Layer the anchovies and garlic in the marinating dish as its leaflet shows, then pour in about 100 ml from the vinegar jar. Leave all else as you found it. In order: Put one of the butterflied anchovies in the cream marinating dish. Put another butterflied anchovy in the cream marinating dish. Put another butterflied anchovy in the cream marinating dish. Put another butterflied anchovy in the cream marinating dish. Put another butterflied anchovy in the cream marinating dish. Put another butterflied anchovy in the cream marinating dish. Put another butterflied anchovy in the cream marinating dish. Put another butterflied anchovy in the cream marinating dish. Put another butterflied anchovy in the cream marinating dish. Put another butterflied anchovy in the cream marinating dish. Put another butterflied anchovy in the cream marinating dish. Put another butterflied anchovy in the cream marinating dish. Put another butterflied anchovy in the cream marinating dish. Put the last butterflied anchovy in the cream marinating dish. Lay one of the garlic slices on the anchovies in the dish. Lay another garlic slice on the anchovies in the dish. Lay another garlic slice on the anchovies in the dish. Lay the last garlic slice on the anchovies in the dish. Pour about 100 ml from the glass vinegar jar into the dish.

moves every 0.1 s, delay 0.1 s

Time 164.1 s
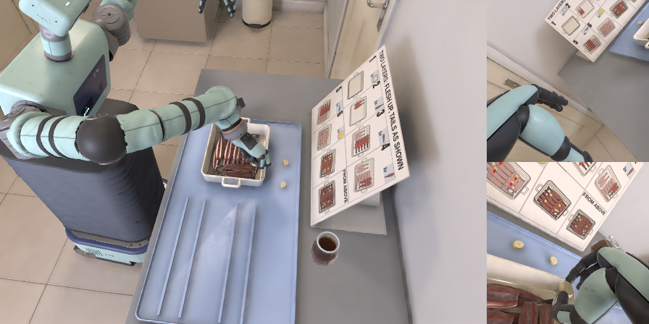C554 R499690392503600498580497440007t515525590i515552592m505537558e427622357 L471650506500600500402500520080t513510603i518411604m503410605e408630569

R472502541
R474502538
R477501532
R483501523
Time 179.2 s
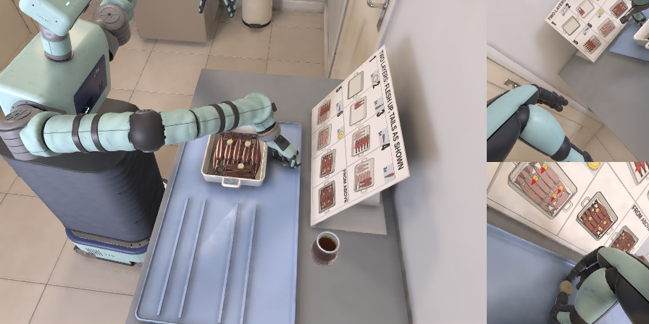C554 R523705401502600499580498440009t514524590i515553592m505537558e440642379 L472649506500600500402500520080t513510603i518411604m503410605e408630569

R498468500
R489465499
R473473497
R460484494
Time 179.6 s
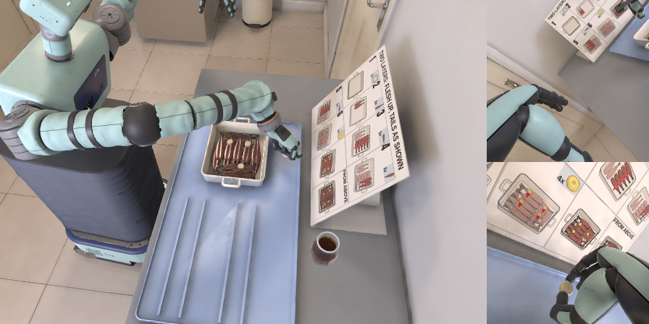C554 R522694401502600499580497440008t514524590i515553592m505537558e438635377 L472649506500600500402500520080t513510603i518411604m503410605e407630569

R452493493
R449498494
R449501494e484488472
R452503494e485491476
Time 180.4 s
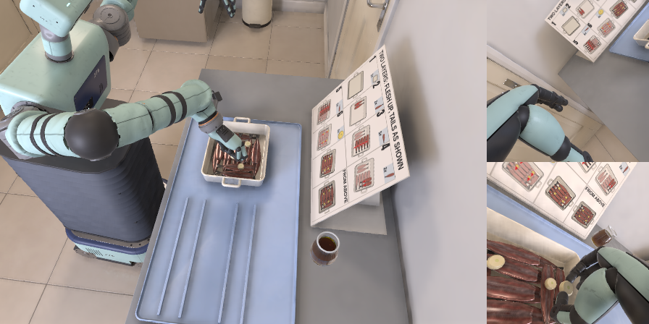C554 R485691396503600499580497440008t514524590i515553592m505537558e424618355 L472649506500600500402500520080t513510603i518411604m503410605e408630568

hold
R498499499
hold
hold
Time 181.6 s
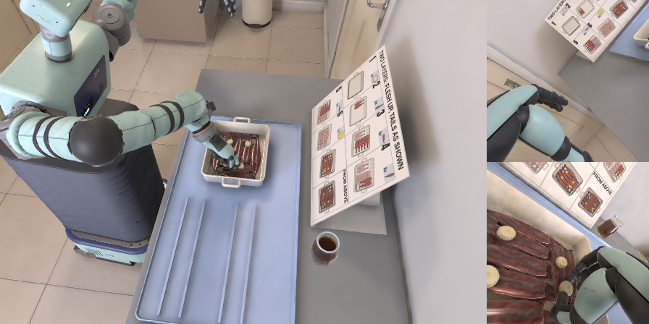C554 R481700396502600498580498440008t514524590i515553592m505537558e425621354 L472649506500600500402500520080t513510603i518411604m503410605e408630568

R499502499
hold
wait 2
Rt500501500i500499500
Rt499500500i500499500
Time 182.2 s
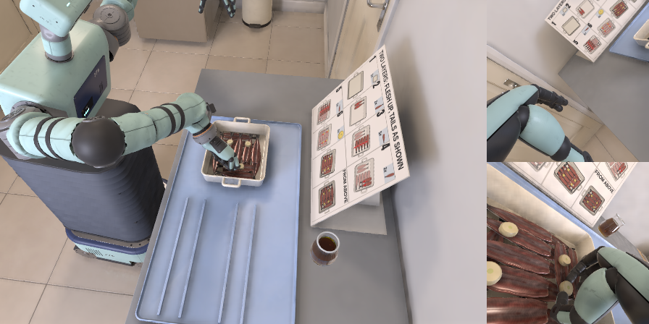C554 R481702396502600499580498440008t514524590i515553592m505537558e426622354 L472649506500600500402500520080t513510603i518411604m503410605e408630568

Rt500499500i500501500
Rt500498500i500502500
Rt500497500i500503500
Rt500497500i500503500
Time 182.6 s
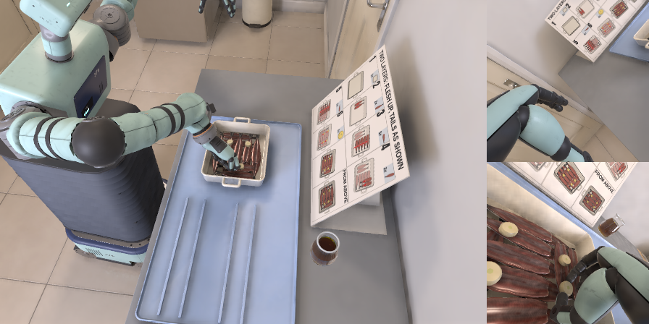C554 R481702396502600499580498440010t514523590i515554592m505537558e426622354 L472649506500600500402500520080t513510603i518411604m503410605e408630568

Ri500504500m500500501
hold
hold
hold
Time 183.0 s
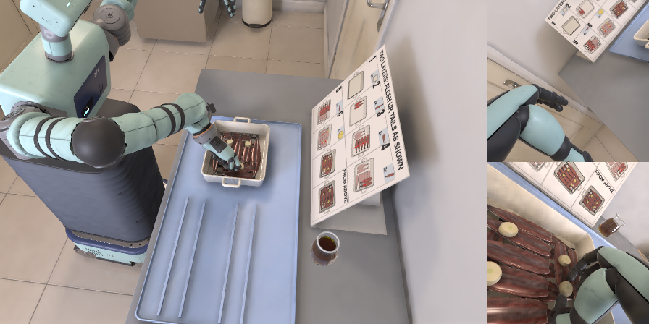C554 R481702396502600499580498440015t514520590i515559592m505537559e426622354 L472649506500600500402500520080t513510603i518411604m503410605e408630568

R499495500
R499489500
R498479499m500500502
R498468499m500500503
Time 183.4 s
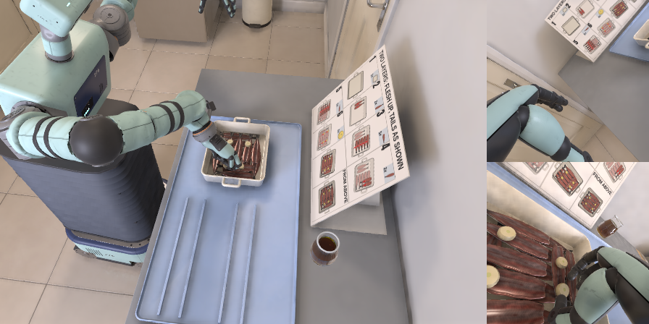C554 R481697396502600499580498440015t514520590i515559592m505537559e424620354 L472649506500600500402500520080t513510603i518411604m503410605e408630568

R498468500
R498476500
R499485499m500500501
R499493499
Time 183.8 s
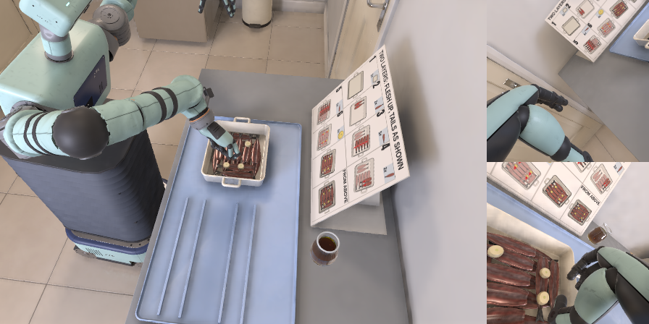C554 R480687396502600499580498440015t514520590i515559592m505537562e421615353 L471649506500600500402500520080t513510603i518411604m503410605e408630568

hold
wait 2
Rt500499501i499501501m500500501
Rt500495507i499507508m499500510
Rt500484513i500518513m498511529
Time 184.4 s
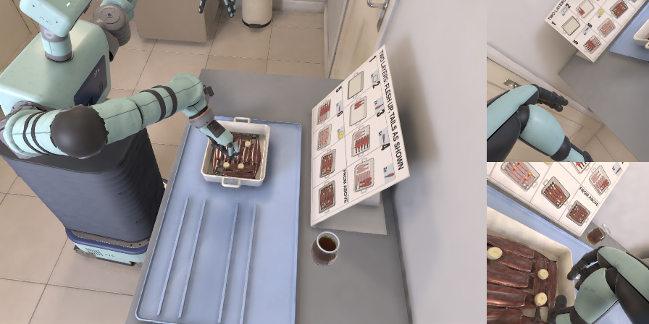C554 R480686396502600498580498440016t514520591i514560593m505537563e420614353 L472649506500600500402500520080t513510603i518411604m503410605e408630568

Rt502476512i502524510m498537539
Rt499476506i504519504m499549531
Rm500537513
Rt498492499i502505499m501522502
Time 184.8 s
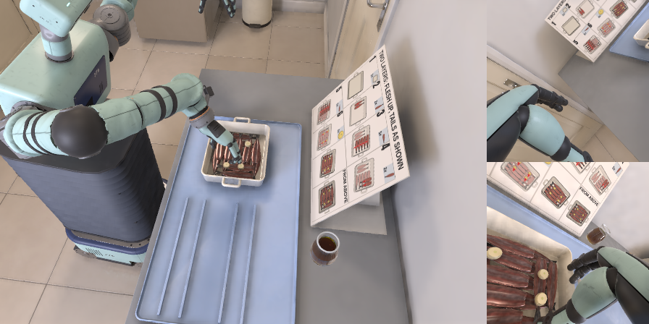C554 R480686396502600498580498440074t514494604i516586605m503576606e420614353 L472649506500600500402500520080t513510603i518411604m503410605e408630568

hold
hold
B502496496
B508487486
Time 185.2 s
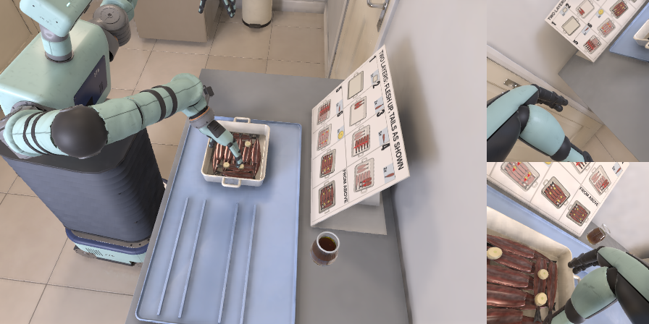C554 R480686396502600498580498440081t513489603i517589604m504589606e420614353 L472649506500600500402500520080t513510603i518411604m503410605e408630568

B515478477
B516477476
B510485485
hold
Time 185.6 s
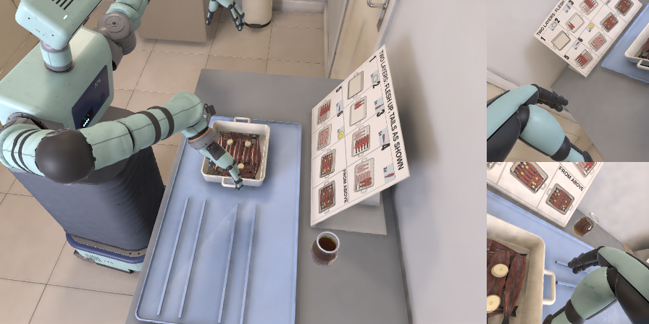C554 R481687376501600499576498435081t513489603i517589604m504589606e418615340 L480650487499600501403499526080t513510603i518411604m503410605e419630556

hold
hold
hold
hold
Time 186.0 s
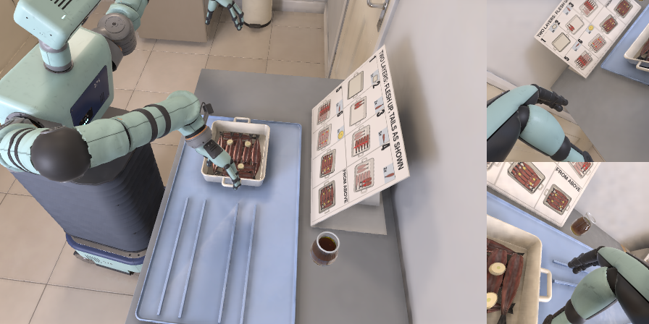C554 R480685379502600498576497435081t513489603i517589604m504589606e418614339 L478649490500600500403500526080t513510603i518411604m503410605e418630554

hold
hold
hold
hold
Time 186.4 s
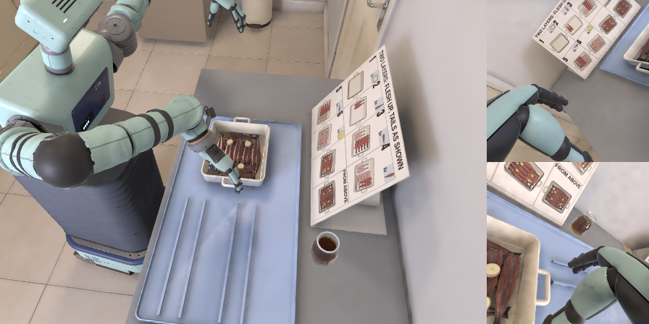C554 R481687377502600499576498435081t513489603i517589604m504589606e418615339 L479649488500600500403500526080t513510603i518411604m503410605e419630554

hold
hold
hold
hold
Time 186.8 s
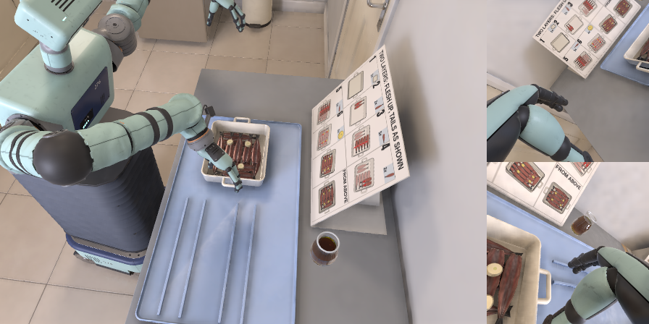C554 R481686377502600498576498435081t513489603i517589604m504589606e418615339 L479649488500600500403500526080t513510603i518411604m503410605e419630554

hold
hold
hold
hold
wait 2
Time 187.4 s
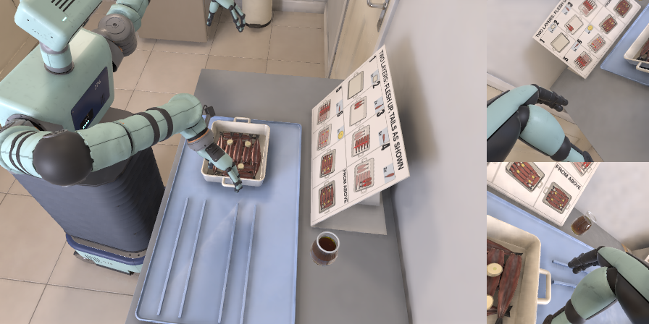C554 R481686377502600498576498435081t513489603i517589604m504589606e418614339 L479649488500600500403500526080t513510603i518411604m503410605e419630554

hold
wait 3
R502497494502501497500
R506496487505502494500
R512495478509504490500
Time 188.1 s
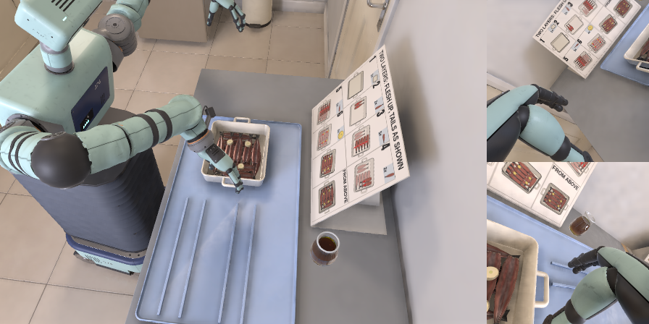C554 R482686375506600502575497434081t513489603i517589604m504589606e416616336 L479649488500600500403500526080t513510603i518411604m503410605e419630554

R518493469512506485500
R523492462514507482500
R525492459516508480500
R526493458516508480500
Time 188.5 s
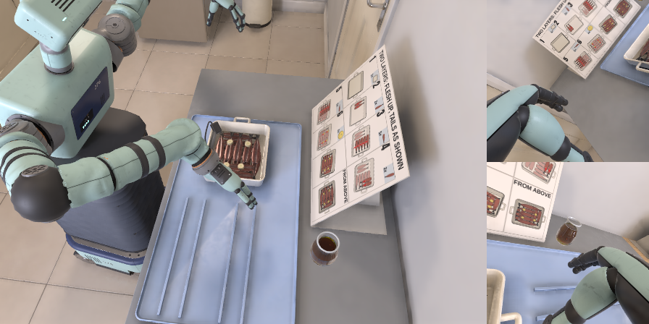C554 R492683363528594518568494427081t513489603i517589604m504589606e411621325 L479649488500600500403500526080t513510603i518411604m503410605e419630554

R526495458515508480500
R526497458514507481500
R527499458513507483500
R527501459512506484500
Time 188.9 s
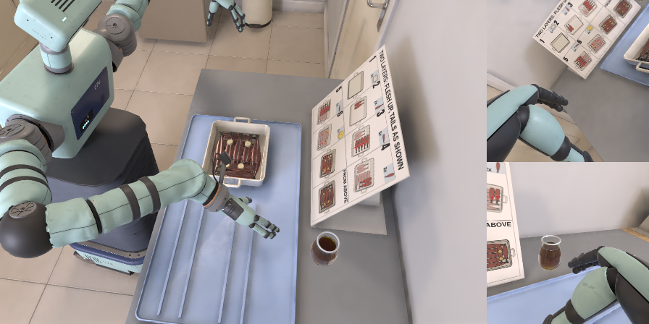C554 R505681345555577533557495418081t513489603i517589604m504589606e404632315 L479649488500600500403500526080t513510603i518411604m503410605e419630554

R527502460512506485500
R526502463511506486500
R523502468509505488500
R516502477506503491500
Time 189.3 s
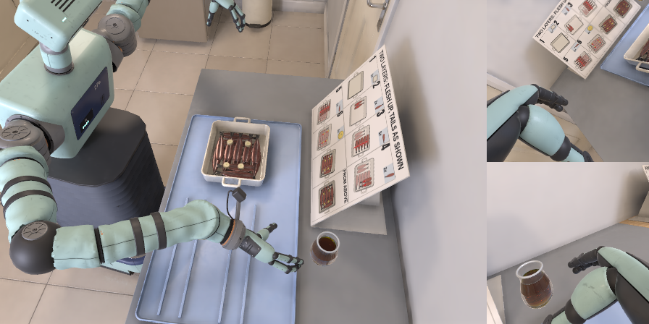C554 R518682328571558540549499413081t513489603i517589604m504589606e404642312 L479649488500600500403500526080t513510603i518411604m503410605e419630554

R509500486504502494500
R504499494502502496500
hold
hold
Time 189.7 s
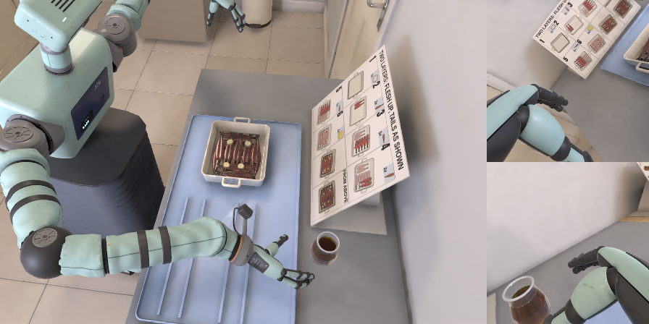C554 R522683322577550540546500411081t513489603i517589604m504589606e406648312 L479649488500600500403500526080t513510603i518411604m503410605e419630554

hold
hold
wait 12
R502500502
R507503504
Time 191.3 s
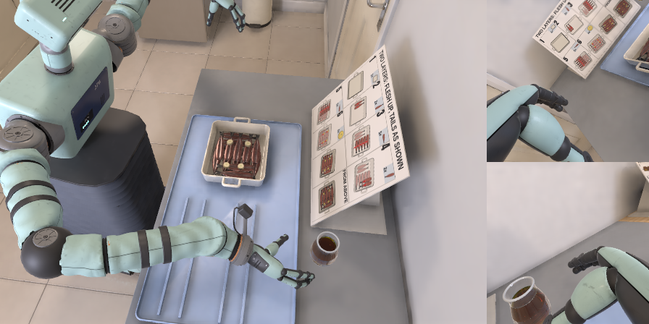C554 R522683322577550540546500411081t513489603i517589604m504589606e406648312 L479649488500600500403500526080t513510603i518411604m503410605e419630554

R514508508
R520512511
R524514513e527511521
R525515514
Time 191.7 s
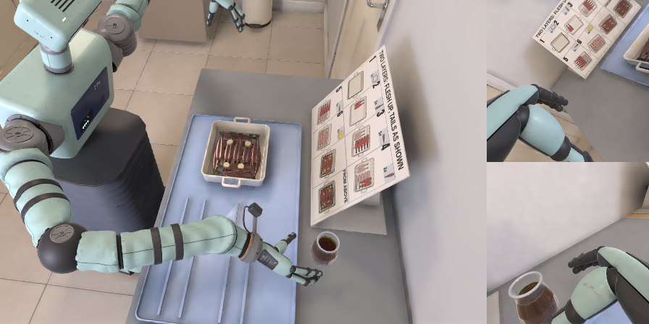C554 R530688326577550540546500411081t513489603i517589604m504589606e415652318 L479649488500600500403500526080t513510603i518411604m503410605e419630554

R521512513
R516510510
R511506506
R506503504
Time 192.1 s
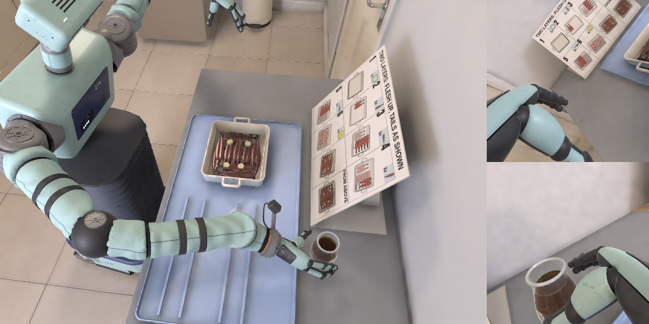C554 R539694331577550540547500411081t513489603i517589604m504589606e423657326 L479649488500600500403500526080t513510603i518411604m503410605e419630554

R502500502
hold
hold
hold
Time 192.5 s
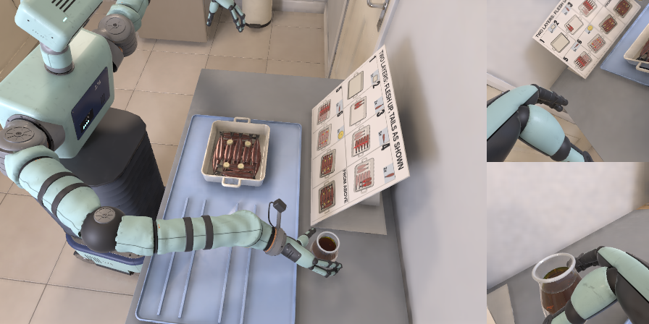C554 R541694332577550540546500411081t513489603i517589604m504589606e424658327 L479649488500600500403500526080t513510603i518411604m503410605e419630554

hold
R498499500
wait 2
Rt500507501i500494501m500498499
Rt500510501i500492501m500495499
Ri500493501
Rt500506500i500495500m500494500
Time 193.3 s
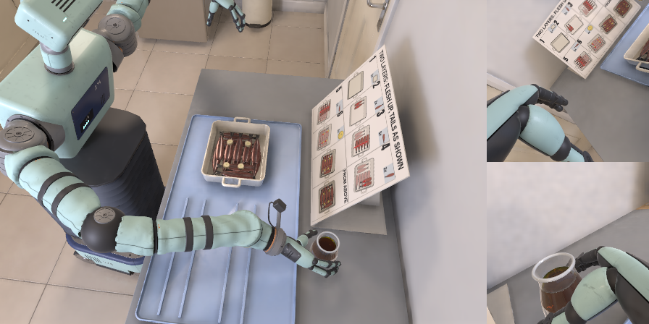C554 R541695332577550540546500411073t513498604i517582605m504585605e424658327 L479649488500600500403500526080t513510603i518411604m503410605e419630554

Rt499506500i500495500m500494500
Rt499507500i500495500m500494500
Rt500507500i500495500m500494500
Rt500507500i500495500m500494500
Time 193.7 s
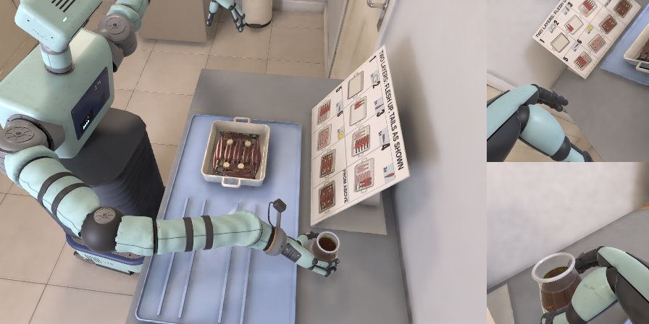C554 R541695332577550540546500411059t512505604i517575605m504578605e424658327 L479649488500600500403500526080t513510603i518411604m503410605e419630554

Rt500502500i500495500m499495500
Ri501500500m499495500
Rt500502500i500499500m500500501
Rt501510500i500494500m500498500
Rt501519499i500489500m500495500
Rt501523497i500486499m500493499
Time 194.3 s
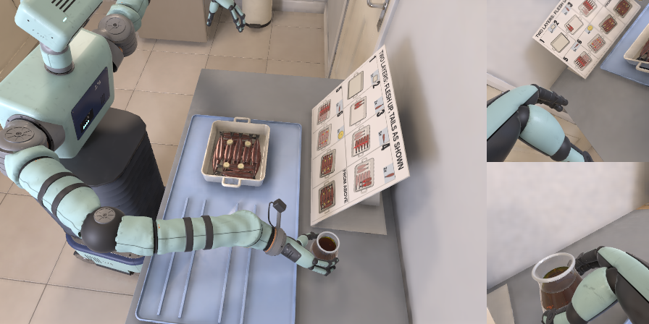C554 R541695332577550540546500411055t513507604i518573605m503574605e424658327 L479649488500600500403500526080t513510603i518411604m503410605e419630554

Rm500493499
Ri499486499m500492499
R498498499
R498494499i499486499
